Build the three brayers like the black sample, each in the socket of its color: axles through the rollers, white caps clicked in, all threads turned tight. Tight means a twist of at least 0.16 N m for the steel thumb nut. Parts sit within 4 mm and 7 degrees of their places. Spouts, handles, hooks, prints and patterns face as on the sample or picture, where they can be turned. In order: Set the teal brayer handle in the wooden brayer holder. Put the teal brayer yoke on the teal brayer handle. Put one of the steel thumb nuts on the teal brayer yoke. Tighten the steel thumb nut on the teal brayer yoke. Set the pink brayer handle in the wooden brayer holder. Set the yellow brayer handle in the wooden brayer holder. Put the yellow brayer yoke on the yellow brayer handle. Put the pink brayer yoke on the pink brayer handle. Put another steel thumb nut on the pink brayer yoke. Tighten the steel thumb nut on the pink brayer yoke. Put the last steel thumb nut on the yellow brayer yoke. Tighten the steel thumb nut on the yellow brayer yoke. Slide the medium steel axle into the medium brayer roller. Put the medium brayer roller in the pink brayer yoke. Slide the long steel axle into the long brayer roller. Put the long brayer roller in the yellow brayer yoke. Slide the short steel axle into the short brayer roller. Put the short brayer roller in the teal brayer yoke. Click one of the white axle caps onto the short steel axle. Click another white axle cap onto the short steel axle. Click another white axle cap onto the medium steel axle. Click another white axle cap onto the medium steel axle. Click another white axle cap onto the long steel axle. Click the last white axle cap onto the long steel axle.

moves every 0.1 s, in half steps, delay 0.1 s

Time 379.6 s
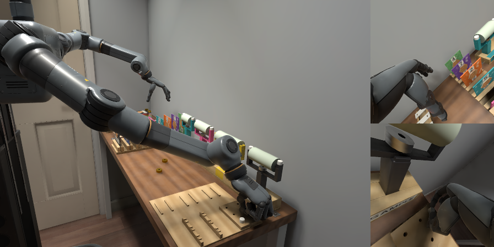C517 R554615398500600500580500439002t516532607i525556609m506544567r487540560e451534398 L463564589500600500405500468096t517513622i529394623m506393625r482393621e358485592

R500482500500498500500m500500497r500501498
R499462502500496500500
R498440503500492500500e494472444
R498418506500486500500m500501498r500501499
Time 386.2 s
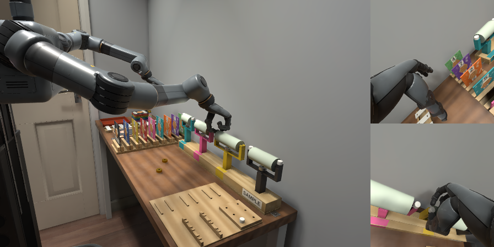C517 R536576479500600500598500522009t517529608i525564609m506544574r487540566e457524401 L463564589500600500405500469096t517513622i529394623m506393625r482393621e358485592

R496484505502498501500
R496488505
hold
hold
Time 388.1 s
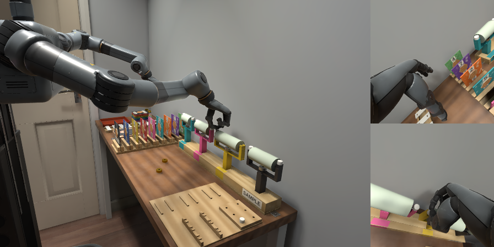C517 R536573479499600501597501523000t517538608i524551609m506544575r487540566e457523401 L463564589500600500405500469096t517513622i529394623m506393625r482393621e358485592

Rt501501499i500497498m500500499r500500499
R500502500m500500497r500500497
R500508500
R500514500t500502499m500500497r500500497
R500514500m500500497r500500498
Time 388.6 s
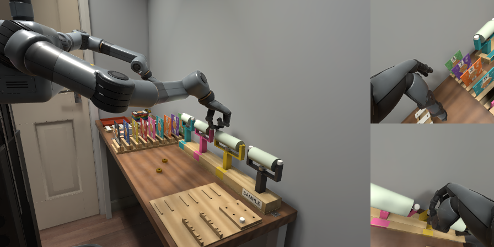C517 R536574480499600501597500523000t518539607i524550609m506544572r487540564e457523401 L463564589500600500405500469096t517513622i529394623m506393625r482393621e358485592

R500518497t500504499i499496498r500501498
R501522496t501507497i500493496m500500497r500500497
R501526496m500500497
R502528494m500500497r500500497
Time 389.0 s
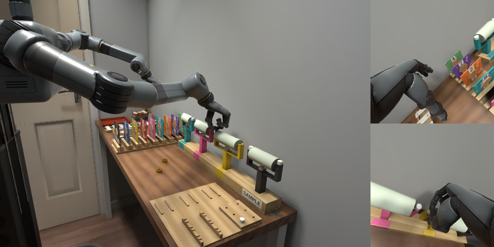C517 R536575480500600501597500523000t517539606i524549608m506544569r487541561e457524401 L463564590501600500405501468096t517513622i529394623m506393625r482393621e358485592

R502530494m500500497r500501497
Rm500500497
R500530493r500501498
Rm500501498r500501499
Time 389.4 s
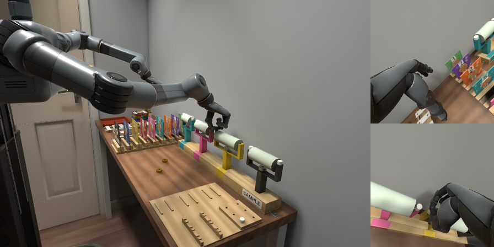C517 R536576480501600501597499523000t517539605i524549607m506544565r487542558e457524402 L463564589501600500405501468096t517513622i529394623m506393625r482393621e358485592

Rr500501499
hold
hold
hold
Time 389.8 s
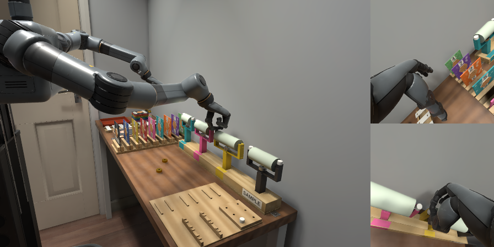C517 R536576480501600502597499523000t517539605i524549607m506545563r486543557e457524401 L463564589501600500405501469096t517513622i529394623m506393625r482393621e358485592

hold
R500522493t501505499i500497498m500500501r500500501
R501512491t500497501i500505501m500499505r500499504
R501494488499504502500t500489502i501515502m500498508r500497507
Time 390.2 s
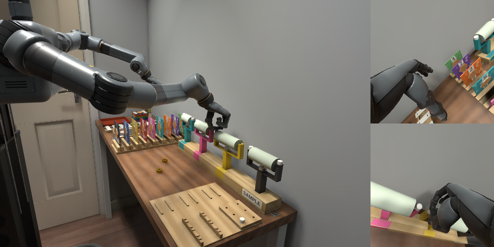C517 R536576480500600501597500523000t517540605i524549607m506545564r486543557e457524401 L463564589501600500405501468096t517513622i529394623m506393625r482393621e358485592

R503474480499508502500t500485504i502517503m500500506r500499506
R504462461500514500500i502515502m500500506r500500506
R504462436500524500500t500494500i501507500m500500505r500500504
R505476412500534500500i500502500m500500504
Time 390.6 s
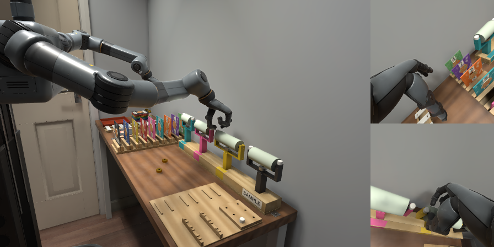C517 R537570474500600501599500515013t517526609i526567609m506544572r487541565e456523396 L464564589500600500405500469096t517513622i529394623m506393625r482393621e358485592

R507490399500540500500t500500499e485492449
R512502392500542500500e484492451
R512510392499542502500e482496457
R510516391499540502500e481502461
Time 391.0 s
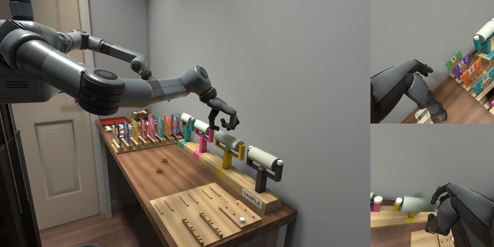C517 R539569452500600501599500486014t517526608i526567609m506544575r487540566e453521386 L464564589500600500405500469096t517513622i529394623m506393625r482393621e358485592

R509520393500540500500e481500464
R508526394500542500500
R508532394497542500500
R508538397497542500500
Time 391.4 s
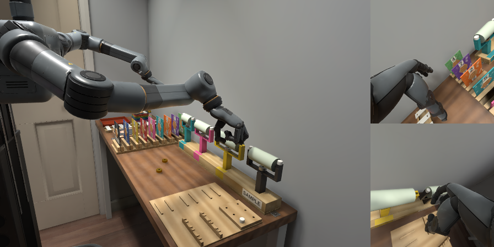C517 R540573429500600501590501457014t517526608i526567609m506544575r487540566e449522379 L463564589500600500405501469096t517513622i529394623m506393625r482393621e358485592

R509542403500542500500
R508552407500540500500
R508560411498540499500
R506572420498542499500e501520518
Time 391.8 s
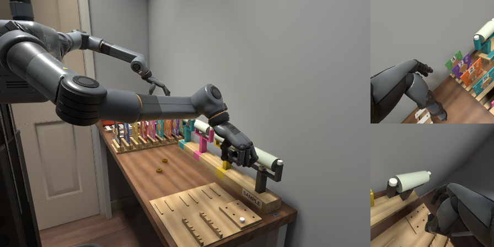C517 R543583408500600501573501431014t517526608i526567609m506544575r487540566e446526378 L463564589500600500405500469096t517513622i529394623m506393625r482393621e358485592

R505582432500542500500e508522530
R505586449500540500500
R504584464498536499500
R503566480498526499500
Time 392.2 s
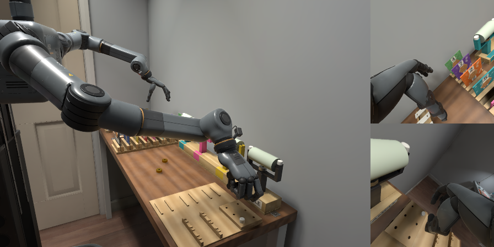C517 R544601395500600501549501413014t517526608i526567609m506544575r487540566e448532387 L463564589500600500405500469096t517513622i529394623m506393625r482393621e358485592

R499546492498518499500
R500522497
R500506500500502500500
hold
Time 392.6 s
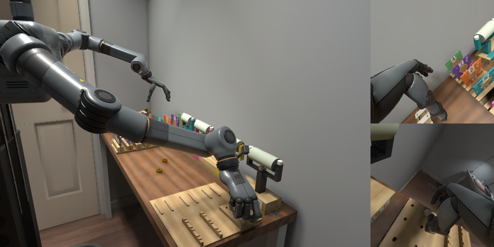C517 R544609393501600500539500408014t517526608i526567609m506544575r487540566e450534393 L463564589500600500405500468096t517513622i529394623m506393625r482393621e358485592

hold
R499506502
R500512500
R500518500
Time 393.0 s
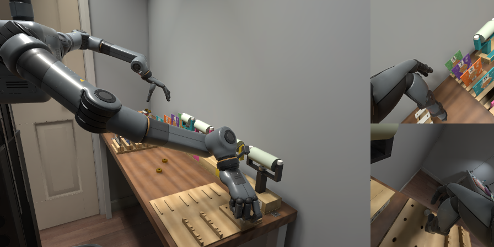C517 R544610393500600500539500408014t517526608i526567609m506544575r487540566e450534394 L463564589500600500405500468096t517513622i529394623m506393625r482393621e358485592

R500520500
R500518500
R500514500
hold
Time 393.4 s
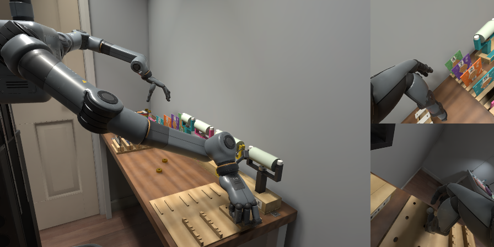C517 R544614393500600500539500408014t517526608i526567609m506544575r487540566e450535397 L463564589500600500405500469096t517513622i529394623m506393625r482393621e358485592

hold
hold
R500500500t500505500i500495500
hold
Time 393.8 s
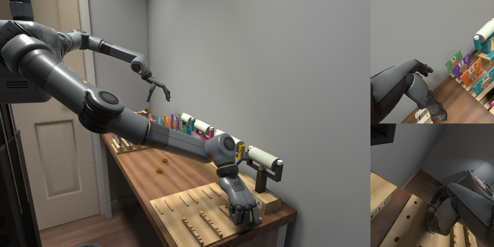C517 R544615393500600500539500408013t517526608i526567609m506544575r487540566e450535398 L463564589500600500405500469096t517513622i529394623m506393625r482393621e358485592

Ri500495500
Ri500495500
Rt500501500i500495500
Rt500501500i500495500
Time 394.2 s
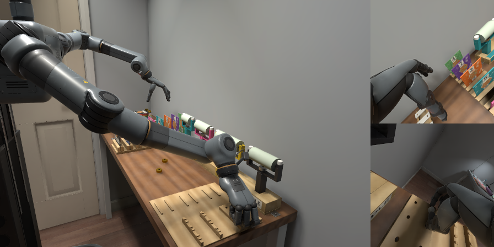C517 R544615393500600500539500408005t517531608i525560609m506544575r487540566e450535398 L463564589500600500405500469096t517513622i529394623m506393625r482393621e358485592

Rt500502500i500494500
Rt500499499i500498499
Rt501502498i500497497m500500498r500500499
Rt501506497i500495496m500500497r500500497
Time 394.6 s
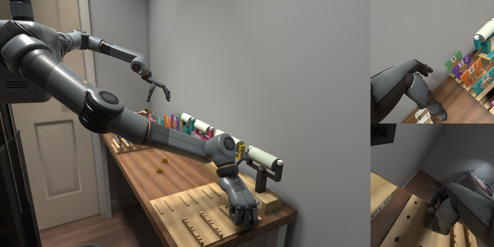C517 R544614393500600500539500408004t517530607i525557609m506544575r487540566e450535398 L463564589500600500405500469096t517513622i529394623m506393625r482393621e358485592

Rt501508497i500494496
Rt501508498i500493497m500500497r500500497
Rm500500497r500500497
Rm500500497
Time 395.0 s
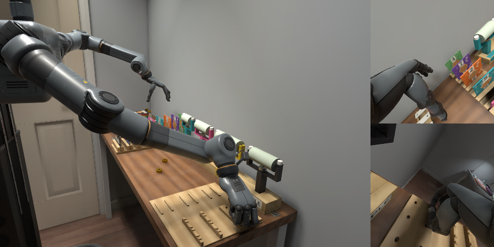C517 R544615393500600500539500408002t517532607i525557609m506544571r487540563e450535398 L463564589500600500405500469096t517513622i529394623m506393625r482393621e358485592

Rm500500497r500500497
R500496500m500500497r500500497
R500488500
R500472503500492500500m500500497r500501497
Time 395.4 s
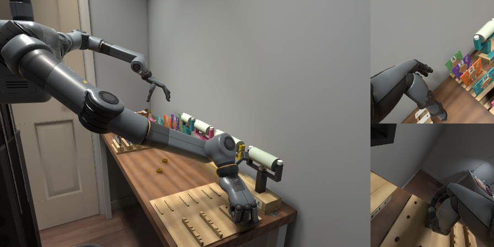C517 R544614393500600500539500408002t517532607i525557609m506544567r487541559e450535397 L464564589500600500405500469096t517513622i529394623m506393625r482393621e358485592

R501452506500482500500
R501432513500472500500
R504414522500460500500i499492496m500501498r500501499e487464429
R506408536500452500500e490458436
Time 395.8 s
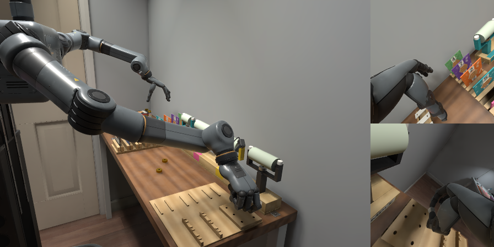C517 R545600396501600500556499417002t517532607i525557609m506544565r487542557e447531384 L463564589500600500405500469096t517513622i529394623m506393625r482393621e358485592

R510410551500448500500e494462454
R512416561500446500500e501462468
R515420571502446501500
R516426576502448501500
